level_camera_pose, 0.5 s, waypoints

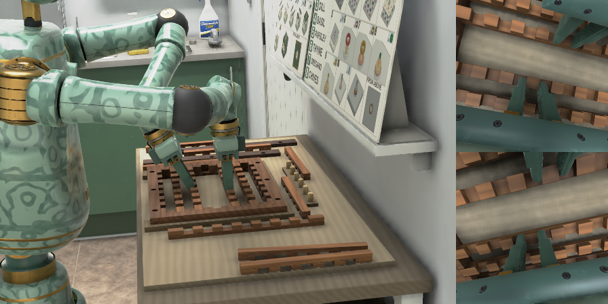R -30 562 1673, 2 100 1, -12 -1 99, 20. L -123 562 1703, 44 90 4, 11 -1 -99, 20. Base. Camera 606, -2 28 96, 100 5 0
R493640668502600501488499599020 L469641676544590504511499401020 B500500500

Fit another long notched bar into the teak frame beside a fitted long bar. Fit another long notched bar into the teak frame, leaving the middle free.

R493641668502600501488500599035 L469641676544590504511499401035
